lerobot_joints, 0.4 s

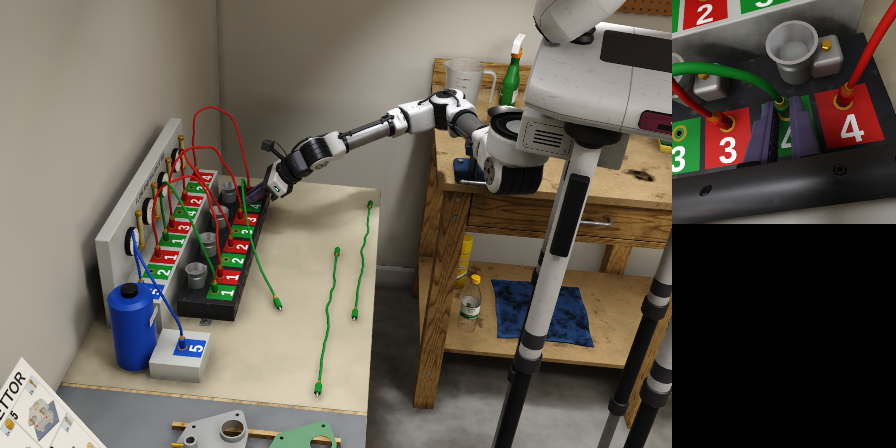R joints 61 87 -103 106 47 -39 51, 875 -30 67, 73 19 -65, 26 -97 0, 12. Torso joints 658. Base. Camera 166 1473 1087, 25 -80 -55, -94 -33 5
{"j1.pos": 61.2, "j2.pos": 87.3, "j3.pos": -103.4, "j4.pos": 105.5, "j5.pos": 46.6, "j6.pos": -39.3, "j7.pos": 51.3, "grip.pos": 11, "t1.pos": 657.8, "forward.pos": 0.0, "left.pos": 0.0, "turn_left.pos": 0.0}

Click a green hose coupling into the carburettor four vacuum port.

{"j1.pos": 59.6, "j2.pos": 86.3, "j3.pos": -105.7, "j4.pos": 102.8, "j5.pos": 47.1, "j6.pos": -38.2, "j7.pos": 50.8, "grip.pos": 0, "t1.pos": 657.8, "forward.pos": 0.0, "left.pos": 0.0, "turn_left.pos": 0.0}
